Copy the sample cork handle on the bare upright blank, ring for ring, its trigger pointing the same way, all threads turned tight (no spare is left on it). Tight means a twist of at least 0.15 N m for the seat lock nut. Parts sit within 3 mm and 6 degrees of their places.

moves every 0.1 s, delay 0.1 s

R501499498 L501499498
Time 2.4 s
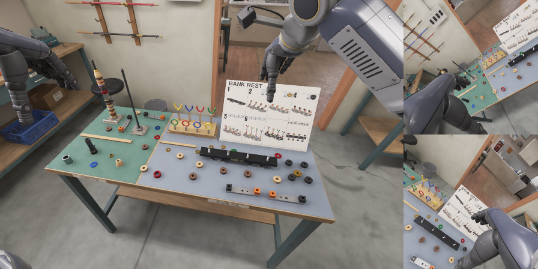C542 R544556359500600500515500599096t515488623i521606624m504606625r487607622l472604602e595544291 L431543323500600500485500401096t515512623i521394624m504394625r487393622l472396602e381550275 E508542

B502502500
B509507499
R500500500 L500500500 B517514498
B526521497
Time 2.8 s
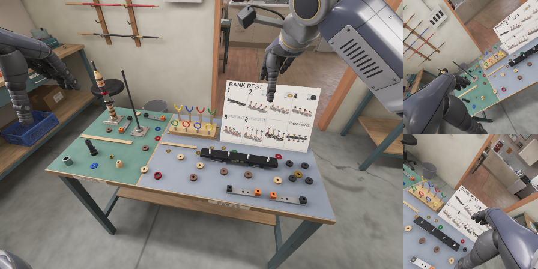C542 R544556360500600500515500599096t515488623i521606624m504606625r487607622l472604602e594544293 L431543323500600500486500401096t515512623i521394624m504394625r487393622l472396602e380550277 E508542

B534527496
B540532495
B544537495
B548540494
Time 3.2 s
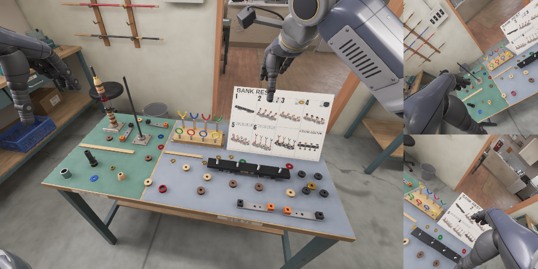C542 R544557360500600500515500599096t515488623i521606624m504606625r487607622l472604602e595544291 L432544323500600500486500401096t515512623i521394624m504394625r487393622l472396602e381550276 E508542

B551541494
B551541494
B550540494
B548539494
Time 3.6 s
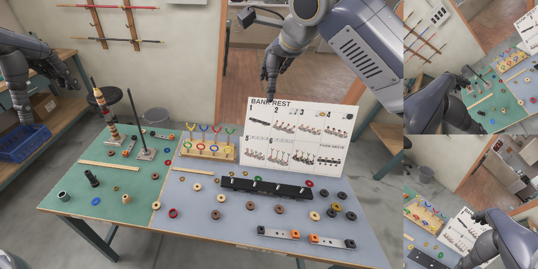C542 R544557359500600500515500599096t515488623i521606624m504606625r487607622l472604602e597544288 L432544323500600500485500401096t515512623i521394624m504394625r487393622l472396602e383550272 E508542

B544536495
B538531496
B532526497
B525520497
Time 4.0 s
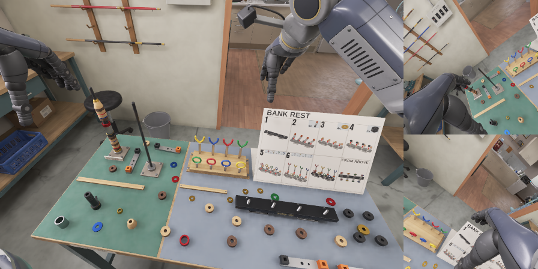C542 R545556359500600500515500599096t515488623i521606624m504606625r487607622l472604602e597544288 L432544322500600499485500401096t515512623i521394624m504394625r487393622l472396602e382550273 E508542

B517514498
B508507499
hold
hold
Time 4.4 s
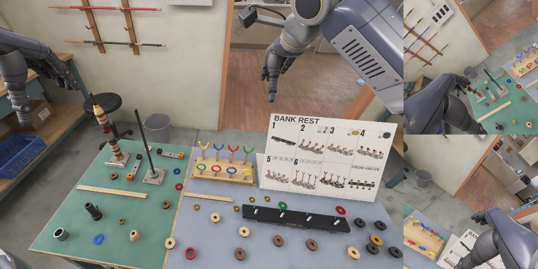C542 R545556359500600500515500599096t515488623i521606624m504606625r487607622l472604602e596544290 L432543322500600500485500401096t515512623i521394624m504394625r487393622l472396602e381550275 E508542

hold
Li499500500m500510500r500504501
Li497500500m500534493r500524499l501512505
Li495500500m501555471r501558481l505543504
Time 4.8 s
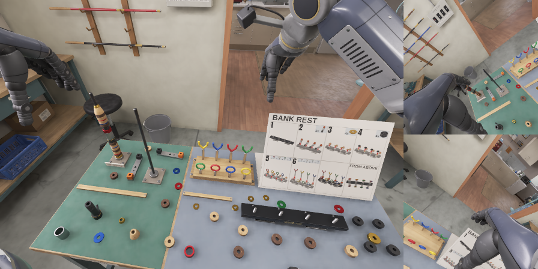C542 R544557359500600500514500599096t515488623i521606624m504606625r487607622l472604602e595544291 L432544323500600500486500401091t515512623i519394624m504417622r487409622l473403606e381550275 E508542

Li495500500m502549457r502560455l507563481
Lm502527461r502539451l505550456
Ll503523458
Lm500502493r501501488
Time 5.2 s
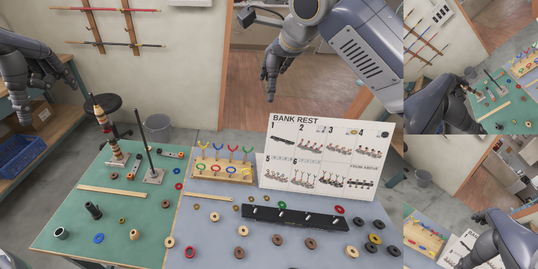C542 R544556359500600500515500599096t515488623i521606624m504606625r487607622l472604602e595544291 L432543323500600500486500401072t515512623i515395624m506456579r489461572l478462566e381550275 E508542

Lm500501495l500499491
Lr501500498l500499496
Lr500500498l500499497
Lm500500499r500499496
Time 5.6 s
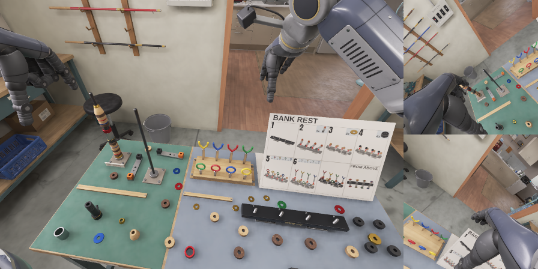C542 R544556359500600500515500599096t515488623i521606624m504606625r487607622l472604602e595544291 L432543323500600500485500401072t515512623i515395624m506457575r490461569l478461560e381550275 E508542

hold
Rm500497500 Lr500500498
Ri498500500m500480498r500487501l500497502
Ri496500500m501453483r500460494l502476507
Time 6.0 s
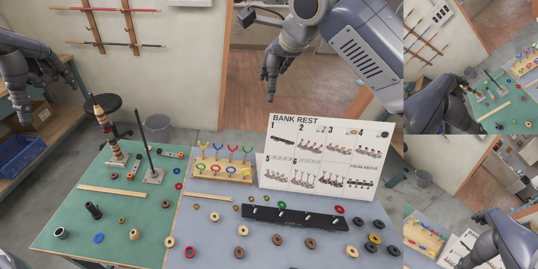C542 R544556359500600500515500599096t515488623i520606624m504593624r487599622l472602603e595544291 L432543323500600500485500401072t515512623i515395624m506457574r490460566l479461560e381550275 E508542

Ri495500500m502444459r502439468l506444494
Rm502460454r503449451l507439465
Ri498500500m501484467r502475452l504461454
Rm501497486r501495474l502490464
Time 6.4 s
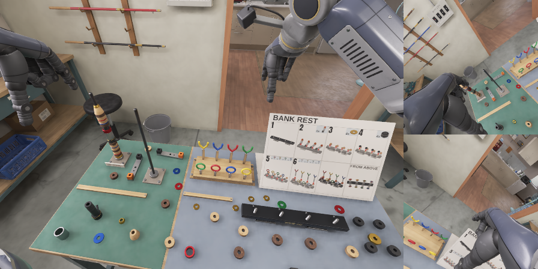C542 R544556359500600500515500599071t515488623i516604624m506544577r490540571l478537569e595544291 L432543323500600500485500401072t515512623i515395624m506457574r490460566l479461560e381550275 E508542

Rl500501488
Rr500500498l501500497
Rr500500499l501500498
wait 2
R509507494500500501500t500505501i500495501l500501499 L498511503501497499500t500495502i500511502e495505489
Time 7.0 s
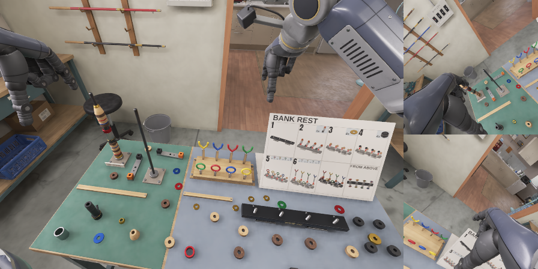C542 R544556359500600500515500599072t515488623i516605624m506544575r490540566l479538560e595544291 L432543323500600500485500401072t515512623i515395624m506457574r490460566l479461560e381550275 E508542

R519516488500500503500t500512501i500489501 L495524508501493497500t500488502i500517502e489510475
R528524482501499504500t500512501i500488501 L492535512502490495500t500489501i500516501e490522477
R534529479501499505500t500513500i500487500 L490543515503488494500t500488500i500511500e493535485
R537532478500499505500t500512500i500487500e519521484 L489547517503487493500t500491500i500504500e496543488
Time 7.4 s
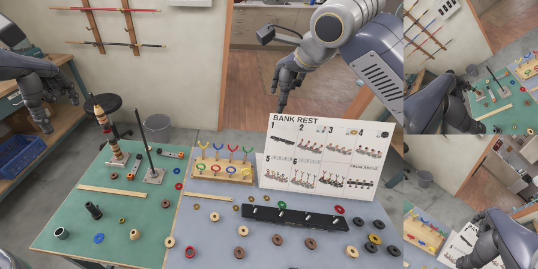C542 R555566353495600501514500599052t515501624i516592625m506544575r490540566l479539560e607554283 L428558329507600502500503400050t515500625i515413625m506457574r490460566l479461560e377559267 E508542

R536532479500499505500t500505500i500495500 L488548518503487493500t500489500i500505500e500543488
R536533478501499506500t501519499i501482499m500500497r500500498l500500498 L487548517503487494500t500496500i500504500e503542488
R537532477501499506500t500503500i500496500m500500499r500501500l500500499 L488548516503487494500t500497500e506541488
R536531477500499505500t501518498i501482498m500500498r500500498l500500498 L489547517503487494500t500497500e508540488
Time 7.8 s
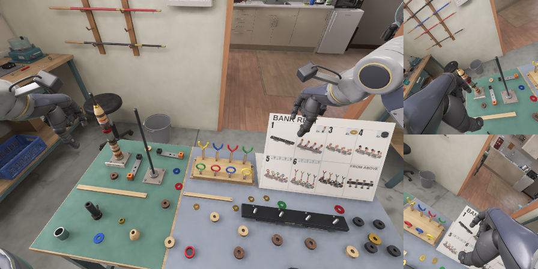C542 R570581343487599501512500599028t516516624i516576625m506544573r490540565l479539559e619571266 L423580337516598508520505402039t515491625i515418626m506457574r490460566l479461560e378578261 E508542

R536532478500499505500t499495500i499506500m500500502r500500501l500500501 L488547517503487494500i500501500e510539487
R536533478500499505500 L487548517503486494500e513539487
R536532478500499505500t499491501 L487549518503486493500t500496500i500507500m500500499r500499499l500500499e516538488
R536532478501499505500 L487548518503486493500t500499500i499500500m500499500r500499500e518536489
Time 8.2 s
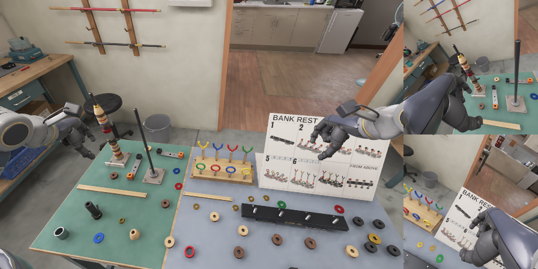C542 R588597333478598502511501599035t515512624i515581625m506544575r490540566l478539560e622587247 L418604347525595517542505409033t515487625i515422626m506457574r490460566l478461559e383595255 E508542

R536532478501499505500 L487548517503487494500i500499500m500499500e520534490
R535532478500499505500 L488548517503487494500m500500501l501500500e522532492
R535533479500499505500 L488549518503486494500e523530494
R536533479500499505500 L487549518503486494500e523528496
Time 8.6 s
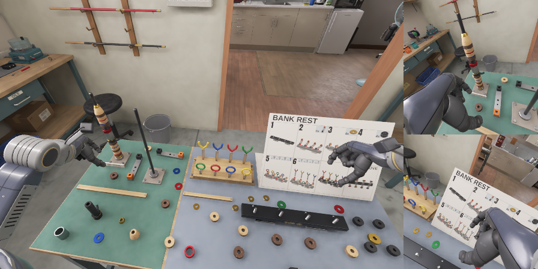C542 R601610325471596502509500600036t515511625i515581625m506544575r490540566l478539560e617600231 L413622354530592525557504418035t515487625i515419626m506456575r490459566l479461559e392610251 E508542

R536532478500499505500 L487549517503486494500e523525497
R535531478500499505500 L487549516502487494500
R535532478501499505500 L488547515502489495500
R536532478501499505500 L491539511
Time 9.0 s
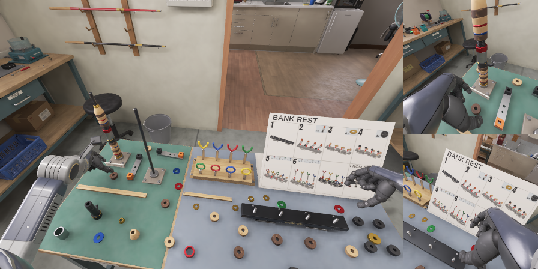C542 R616624315463593503508500600036t515511625i515581625m506544575r490540566l478539560e611608221 L409643362533589533571500430035t515487625i515419626m506456575r490459566l479461559e402619250 E508542

R536532478500499505500 L494528506
R535532478500499505500 L497514502500499500500
R535532478500499504500e500499497 L499504500500499500500
R534533479500499504500e503496500
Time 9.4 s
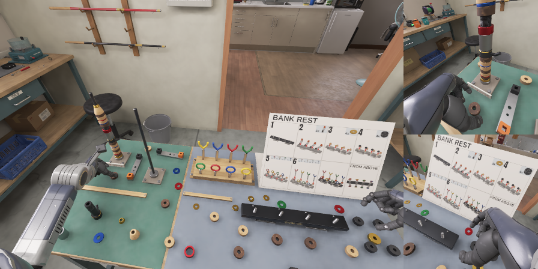C542 R633640305455589503506500600036t515511625i515581625m506544575r490540566l478539560e609610219 L407651364532588534573500431035t515487625i515419626m506456575r490459566l479461559e405621250 E508542

R532532481500500503500e504496505
R522528486500500502500e502498506
R512522492e501499504
R505512496500500499500
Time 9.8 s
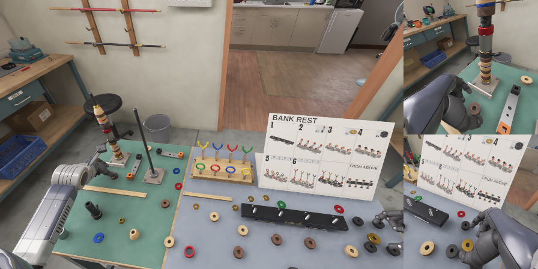C542 R642651300452588503506500600036t515511625i515581625m506544575r490540566l478539560e610609221 L407651364532588534573500431035t515487625i515419626m506456575r490459566l479461559e404621251 E508542

hold
hold
hold
hold
hold
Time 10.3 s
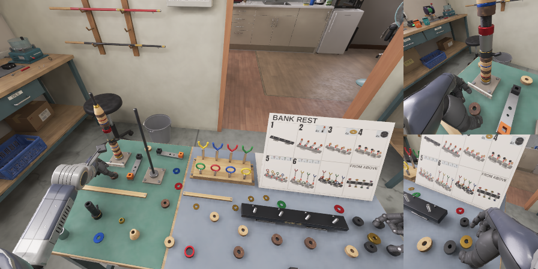C542 R642652300453588503506500600036t515511625i515581625m506544575r490540566l478539560e610609221 L407651364532588534573500431035t515487625i515419626m506456575r490459566l479461559e405621251 E508542

hold
R499499500 L498499499
Le497497500
R499499499
R499499499
hold
